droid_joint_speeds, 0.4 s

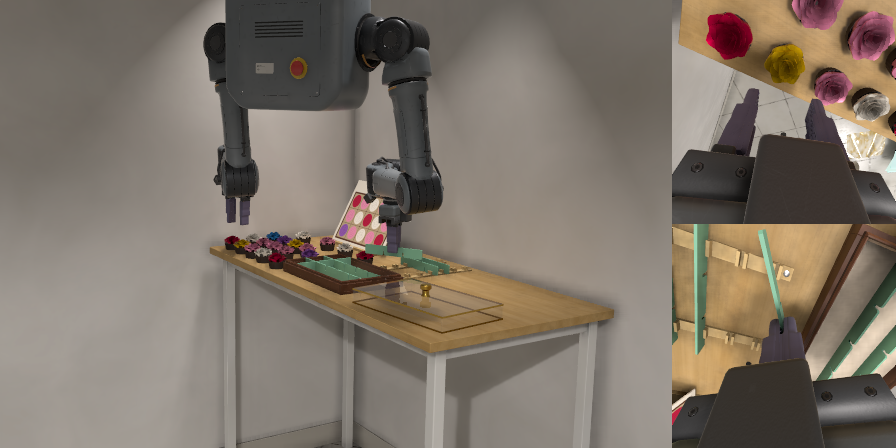R joints -3 13 -46 107 49 -99 87, 319 -96 860, 0 0 -100, -100 -2 0, 2. L joints -3 -8 42 109 -20 -102 -34, 323 444 887, 0 0 -100, -20 -98 0, 50. Torso joints 553. Base. Camera -1684 -1130 1299, 84 51 -16, 52 -85 1

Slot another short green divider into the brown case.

[-0.17, 0.13, -0.13, 0.21, -0.21, 0.06, -0.36, 1.00, 0.00, 0.00, 0.00, 0.00, 0.00, 0.00, 0.00, 0.46, 0.000, 0.000, 0.000, 0.000]
